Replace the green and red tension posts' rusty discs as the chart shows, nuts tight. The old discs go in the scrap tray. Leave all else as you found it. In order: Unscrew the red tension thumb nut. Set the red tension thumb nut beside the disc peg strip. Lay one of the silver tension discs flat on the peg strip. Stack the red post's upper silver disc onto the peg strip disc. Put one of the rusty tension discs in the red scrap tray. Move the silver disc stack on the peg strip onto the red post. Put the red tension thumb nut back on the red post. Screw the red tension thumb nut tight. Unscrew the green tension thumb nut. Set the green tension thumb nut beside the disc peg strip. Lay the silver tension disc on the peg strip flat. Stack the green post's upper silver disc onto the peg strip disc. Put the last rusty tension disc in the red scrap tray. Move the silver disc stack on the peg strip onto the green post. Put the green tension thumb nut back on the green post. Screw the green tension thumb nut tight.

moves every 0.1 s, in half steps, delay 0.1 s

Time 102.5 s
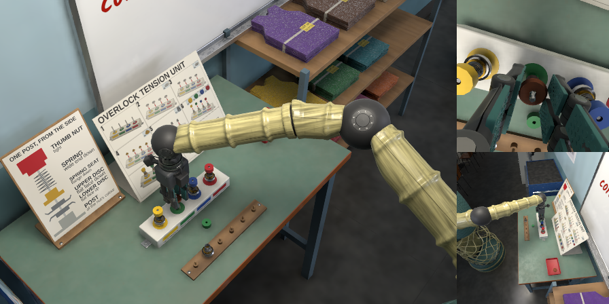C548 R463797473500600500567500575029e578708456

R521460526
R536470547
R551482564e547496529
R562492578e554504536
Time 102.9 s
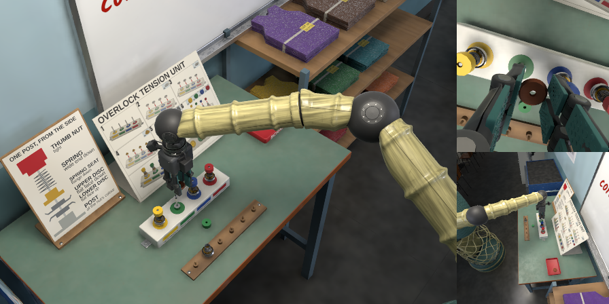C548 R467788479500600500567500575029e583704458

R568498584e556504534
R569500587e555504532
R569498587e554504529
R569498587e552506527
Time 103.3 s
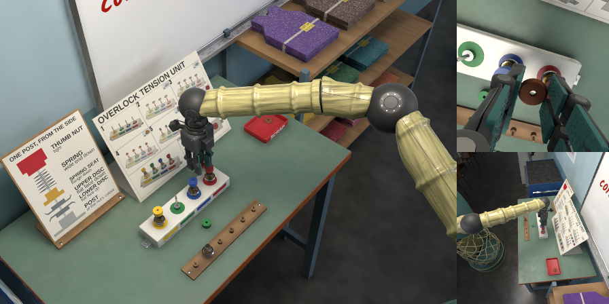C548 R481787497500600500567500575029e595704465

R569500587e550510526
R569500587e547510523
R569498587e543512522
R569498587e542514519
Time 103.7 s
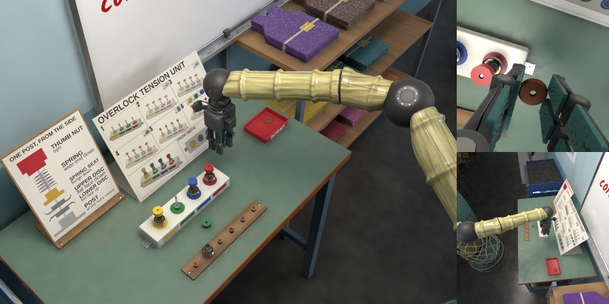C548 R497787516500600500567500575029e606706471

R569502587e538516518
R567504586e534518517
R569508587e530522518
R568514584e526526517
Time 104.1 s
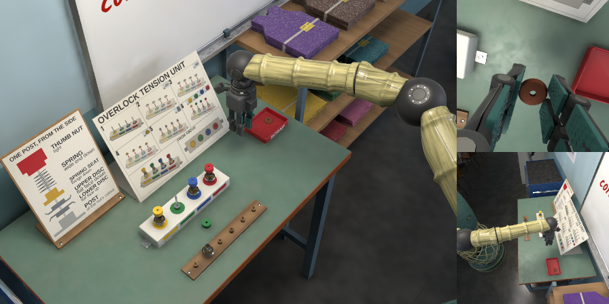C548 R512787535500600500567500575029e615710476

R565524581
R558534575
R547544559
R532548539
